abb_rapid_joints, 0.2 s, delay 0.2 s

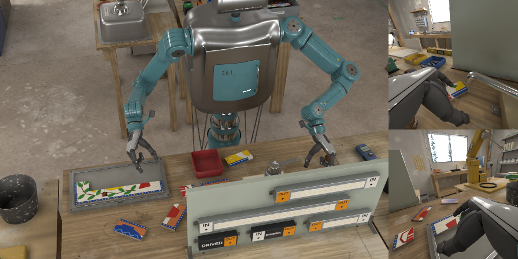R joints -19 23 34 125 43 -49 50, 420 -425 80, 57 47 -67, 67 -74 6, 50, tips 15 2 124, 15 92 126, 6 44 74. L joints 53 48 -66 110 12 -67 123, 577 207 64, 42 -45 -79, -72 -69 1, 50, tips 15 -2 125, 15 -91 125, 6 -44 74. Torso joints 284. Base. Camera 1695 -505 1381, -73 15 -67, 21 98 -1
T_ROB_R: MoveAbsJ [-19.0,22.9,33.7,124.7,43.2,-48.7,49.5], vmax, fine, tool0;
T_ROB_R: g_MoveTo 50.5;
T_ROB_R: Set_thumb [15.2,2.2,124.3];
T_ROB_R: Set_index [15.0,91.8,125.7];
T_ROB_R: Set_middle [6.0,43.6,74.2];
T_ROB_L: MoveAbsJ [52.6,47.8,-65.9,109.9,11.7,-66.6,123.5], vmax, fine, tool0;
T_ROB_L: g_MoveTo 49.9;
T_ROB_L: Set_thumb [14.9,-2.4,124.7];
T_ROB_L: Set_index [14.9,-91.1,125.5];
T_ROB_L: Set_middle [6.1,-43.6,73.9];
Set_torso [283.7];
Set_base [0.0,0.0,0.0];

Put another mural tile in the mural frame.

T_ROB_R: MoveAbsJ [-18.7,27.1,23.0,131.2,45.4,-52.9,46.0], vmax, fine, tool0;
T_ROB_R: g_MoveTo 50.7;
T_ROB_R: Set_thumb [15.4,2.2,124.3];
T_ROB_R: Set_index [15.3,92.0,125.6];
T_ROB_R: Set_middle [6.0,43.6,73.6];
T_ROB_L: MoveAbsJ [53.6,42.1,-64.8,95.4,10.3,-66.1,124.9], vmax, fine, tool0;
T_ROB_L: Set_thumb [15.1,-2.4,124.7];
T_ROB_L: Set_index [14.9,-90.9,125.5];
T_ROB_L: Set_middle [6.1,-43.7,74.0];
Set_base [0.0,-0.2,0.0];
